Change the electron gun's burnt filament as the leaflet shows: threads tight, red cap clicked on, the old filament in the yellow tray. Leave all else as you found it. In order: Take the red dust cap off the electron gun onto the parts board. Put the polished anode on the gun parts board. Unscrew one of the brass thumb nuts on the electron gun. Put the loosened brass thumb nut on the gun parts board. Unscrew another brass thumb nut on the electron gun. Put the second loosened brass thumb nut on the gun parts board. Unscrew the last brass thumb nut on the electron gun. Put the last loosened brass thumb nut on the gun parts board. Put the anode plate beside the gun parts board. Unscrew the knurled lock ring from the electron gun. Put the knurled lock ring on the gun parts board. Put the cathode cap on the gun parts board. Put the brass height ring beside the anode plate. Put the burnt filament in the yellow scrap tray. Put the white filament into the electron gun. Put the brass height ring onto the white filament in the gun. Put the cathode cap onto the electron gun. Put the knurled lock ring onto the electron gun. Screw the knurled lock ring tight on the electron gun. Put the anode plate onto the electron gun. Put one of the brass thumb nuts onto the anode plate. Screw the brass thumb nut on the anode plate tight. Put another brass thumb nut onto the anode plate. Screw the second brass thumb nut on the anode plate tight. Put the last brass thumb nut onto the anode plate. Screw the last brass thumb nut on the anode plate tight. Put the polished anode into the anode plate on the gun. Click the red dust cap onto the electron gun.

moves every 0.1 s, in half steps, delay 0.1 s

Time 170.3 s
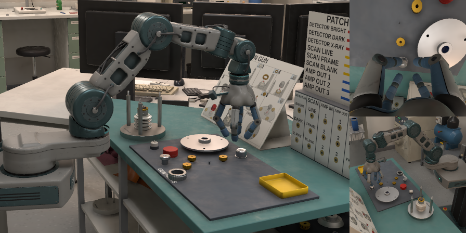C517 R545639656501600500525500597045t500468657i532500657m500532657r468500658e480557629

R404446569
R401448571500502502500
R401448571500504502500
R402448569
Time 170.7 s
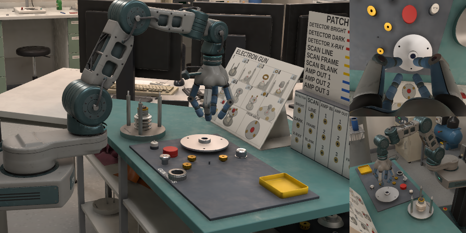C517 R525627671501600501527499596045t500468657i532500657m500532657r468500658e464548634

R401456573500504502500
R399464575
R397476574500504502500
R394488576
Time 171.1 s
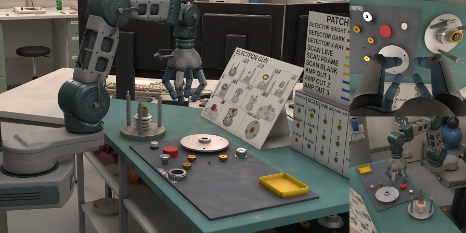C517 R504618686501600500530499595045t500468657i532500657m500532657r468500658e450544638

R399496575500502500500
R404500569500502500500
R417500561500504502500
R431500550
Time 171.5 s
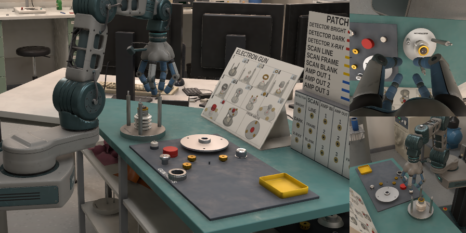C517 R482616701501600500532500595045t500468657i532500657m500532657r468500658e440543643

R454500533500502500500
R477500515
hold
hold
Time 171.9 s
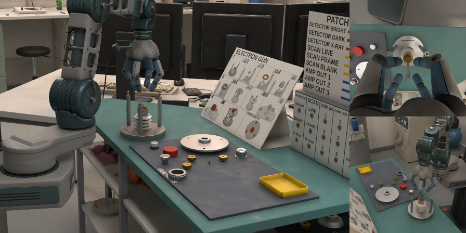C517 R472616709501600500534500594045t500468657i532500657m500532657r468500658e436543646

hold
hold
R502518500
R502538500
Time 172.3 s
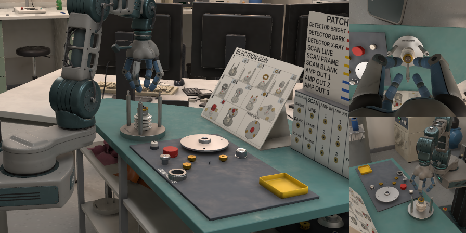C517 R472616709500600500534500594045t500468657i532500657m500532657r468500658e436543646

R500558500
R500566500
R498560498
R500548500
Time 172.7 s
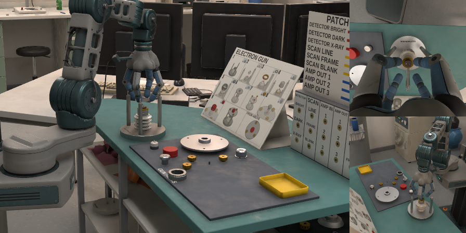C517 R472627709500600500534500594045t500468657i532500657m500532657r468500658e438544648

R500532500
R500518500
R500508498
hold
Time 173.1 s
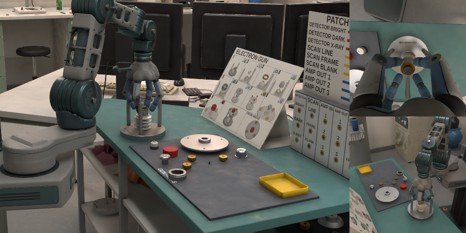C517 R472635709500600500534500594045t500468657i532500657m500532657r468500658e439544650

hold
Rt500499500
Ri501500501
Rt500510500i490500500m500490500r505500499
Rr505500500
Rt500505500i495500500m500494500r505500500
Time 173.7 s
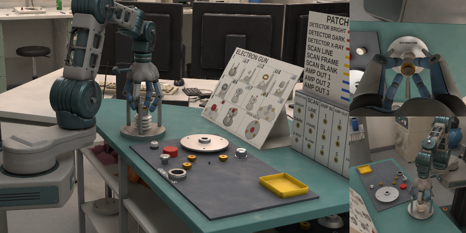C517 R472635709500600500534500594037t500472658i528500657m500529657r469500657e439544650

Ri501500500m500501500r504500500
R500500500r505500500
Rr505500500
Rt500504499i494500498m500494498r503500499
Rt500507497i488500495m500488496r507500496
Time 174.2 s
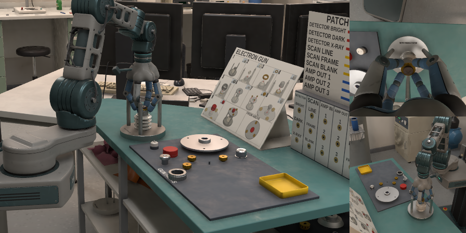C517 R472635709500600500534500594036t500474658i528500658m500528658r475500658e439544650

Rt500508497i486500495m500487495r509500495
Rm500489496
hold
hold
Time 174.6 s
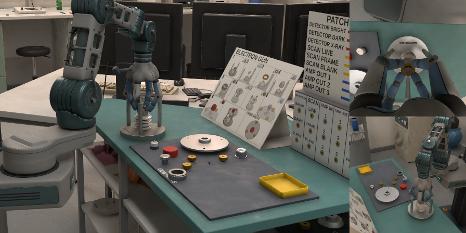C517 R472635709500600500534500594032t500475657i526500657m500526657r475500657e439544650

R500492500m500488495r510500496
R500482500
R500466500t500507497i487500495
R500450500t500508497
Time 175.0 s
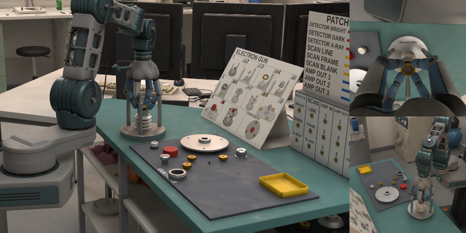C517 R472632709500600500534500594032t500475657i526500657m500526657r475500657e439544649

R502430498m500487495r511500496
R510420491i486500494r512500495
R541438470t500509496i484500493m500485493r513500494
R578466446
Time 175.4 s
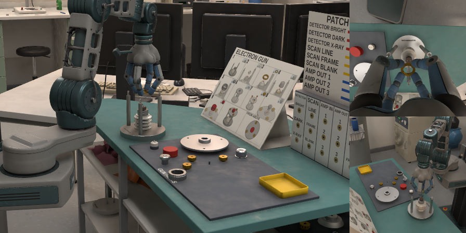C517 R474618708501600500534499594032t500475657i526500657m500526657r475500657e437543646

R598490431500500502500m501484493
R601502429
R598510431
R596520431
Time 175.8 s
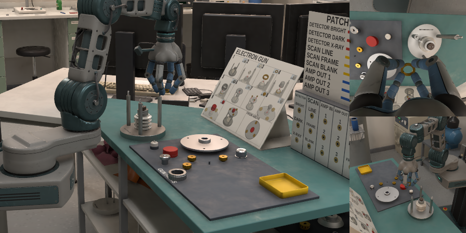C517 R494616694500600500534500594031t500475657i526500657m500526657r475500657e445543641

R590540436
R581562440
R574578447
R569584452
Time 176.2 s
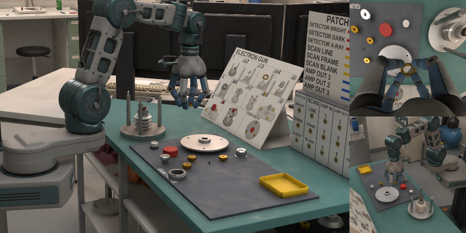C517 R512626681499600500534500594031t500475657i526500657m500526657r475500657e455546637

R557582461
R544574469
R526562480
R511550492
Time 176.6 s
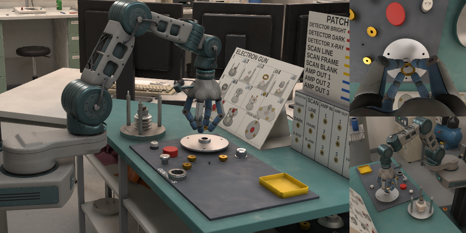C517 R523642673499600500534500594031t500475657i526500657m500526657r475500657e466550637

R502534498
R500518500
R500506500
Ri484499492m501485493r513499494
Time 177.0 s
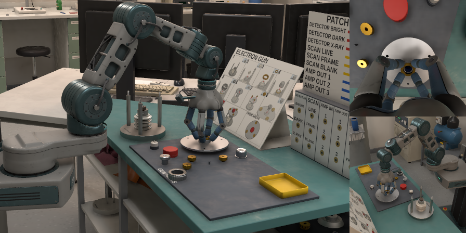C517 R524649673500600500534500594031t500475657i526500657m500526657r475500657e469552638

Ri484499492m501485493r513499494
Ri484499493m501485493r513499494
Ri484499493m501485493r513499494
Rt500505498i492499497m501492497r507499497
Rt500499500i500500501m500500501r501500500
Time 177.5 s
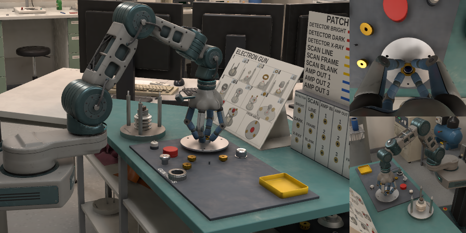C517 R524649673500600500534500594031t500475657i526500657m500526657r475500657e469552638

R500500500500498500500t500498500i502500500m500502500r498500500
Rt500496500i504500500m500504500r496500500
Rt500494500i505500499m500505499r494500500
Ri505500499m500506499r494500500
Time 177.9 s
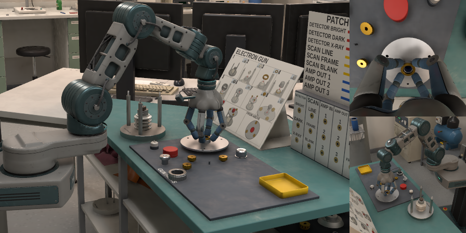C517 R524649673500600500533500594038t500472657i529500658m500529657r472500657e469552638

Ri503500500m500503500r496500500
R500498500
R500486500
R498470500
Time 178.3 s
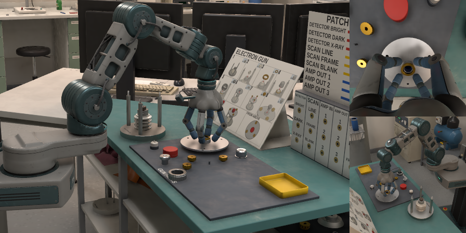C517 R524648673500600500533500594046t500468657i533500657m500533657r468500657e469552638

R489452506
R477440517
R461428530
R445420540
